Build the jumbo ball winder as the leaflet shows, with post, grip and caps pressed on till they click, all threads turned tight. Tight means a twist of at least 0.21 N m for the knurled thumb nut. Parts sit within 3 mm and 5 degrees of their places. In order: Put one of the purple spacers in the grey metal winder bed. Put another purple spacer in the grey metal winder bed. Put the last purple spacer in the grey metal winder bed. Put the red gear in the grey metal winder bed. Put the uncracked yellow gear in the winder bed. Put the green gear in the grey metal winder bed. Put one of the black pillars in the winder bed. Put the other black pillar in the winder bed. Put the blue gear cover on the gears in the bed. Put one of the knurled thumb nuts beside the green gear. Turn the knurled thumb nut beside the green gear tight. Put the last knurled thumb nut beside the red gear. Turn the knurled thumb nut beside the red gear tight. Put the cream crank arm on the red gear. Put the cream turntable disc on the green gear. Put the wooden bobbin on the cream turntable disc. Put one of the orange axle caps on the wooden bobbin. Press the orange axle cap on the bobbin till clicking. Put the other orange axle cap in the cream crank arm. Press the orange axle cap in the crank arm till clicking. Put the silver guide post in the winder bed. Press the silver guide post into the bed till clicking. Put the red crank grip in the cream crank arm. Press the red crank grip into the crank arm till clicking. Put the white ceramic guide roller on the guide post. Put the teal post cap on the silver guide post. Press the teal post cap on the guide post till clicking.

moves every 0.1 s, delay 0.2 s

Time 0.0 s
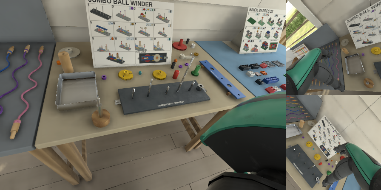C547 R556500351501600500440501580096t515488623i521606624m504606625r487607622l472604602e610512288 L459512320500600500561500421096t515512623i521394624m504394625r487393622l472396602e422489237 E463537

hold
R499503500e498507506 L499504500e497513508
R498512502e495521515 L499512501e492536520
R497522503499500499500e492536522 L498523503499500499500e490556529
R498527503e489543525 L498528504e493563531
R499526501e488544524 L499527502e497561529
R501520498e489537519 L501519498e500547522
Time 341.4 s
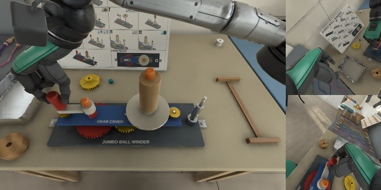C553 R453557291498598482400498498009t514530624i515563625m506545563r490543556l478542551e559527293 L388512299509599496457500410015t515474624i515432626m506456574r490460566l479461560e371524224 E500534

R500502500t500503499i500497499
R500501499t500499500i500501500
Rt500499500i500501500
Rt500498500i500501500
Rt500498500i500502500
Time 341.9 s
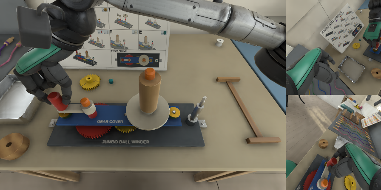C553 R452559291498598481400498498011t515529624i515565625m506545563r490543556l478542551e559528293 L388512299509599496457500410015t515474624i515432626m506456574r490460566l479461560e371524224 E500534

Rt500494500i500505500m500500502r500499501l500499501
Rt500495500i500505500m500501504r500499502
Ri500503500m500498507r500498506l501498505
Rm500498508r500499504l501499503
R500498500m500497505l501499506
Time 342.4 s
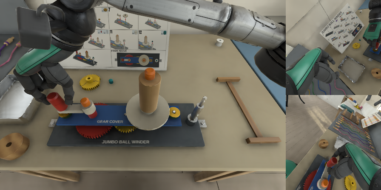C553 R452559291498598481400498498020t514523624i515570625m506546566r490542557l478541552e559528293 L388512299509599496457500410015t515474624i515432626m506456574r490460566l479461560e371524224 E500534

R500492500m500499503r500498503
R499485500m500500502r500498504l500499504
R499480500t501500500l500500502e497488500
R499480500r500500502l500500501
R500487499m500501501r500501501
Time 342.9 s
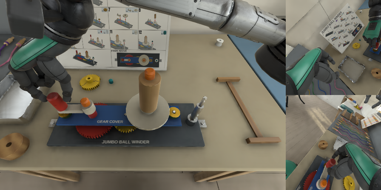C553 R452555291498598481400498498019t514523624i515571625m507543573r490539564l479539559e559527293 L388512299509599496457500410015t515474624i515432626m506456574r490460566l479461560e371524224 E500534

Rr500501501 L500499500
Rr500501501
R500500500t500502500i500497500
Rt500504500i500495500
Rt500504500i500495500
Rt500504500i500495500
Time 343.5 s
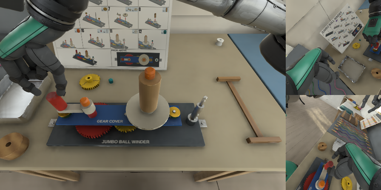C553 R452550291498598481400498498018t515524624i515569625m507544574r490540566l479539559e558523293 L388512299509600496457500410015t515474624i515432626m506456574r490460566l479461560e371524224 E500534

Rt500504500i500495500
Ri500495500
Rt500504500i501494500
Rt500504500i501494500
Ri501494500
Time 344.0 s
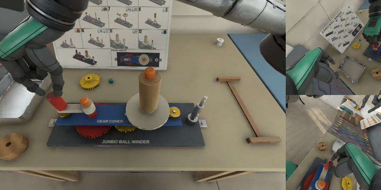C553 R452550291498598481400498498008t515529624i515561626m507544574r490540566l479539559e558523293 L388512299509599496457500410015t515474624i515432626m506456574r490460566l479461560e371524224 E500534

Rt499504500i500494500
Rt499504500i500494500
Rt500504500
Rt500504500
Rt500504500
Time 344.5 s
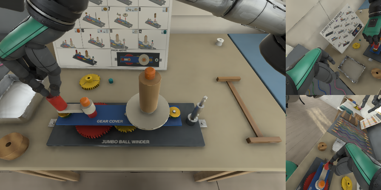C553 R452550291498598481400498498000t515535624i516553626m507544574r490540566l479539559e558523293 L388512299509599496457500410015t515474624i515432626m506456574r490460566l479461560e371524224 E500534

Rt500505500
R500502500t500505500
R500504500t500503499i500498499
R500506500t501505498i501495498m500500498r500500498l500500498
R501507500m500500497
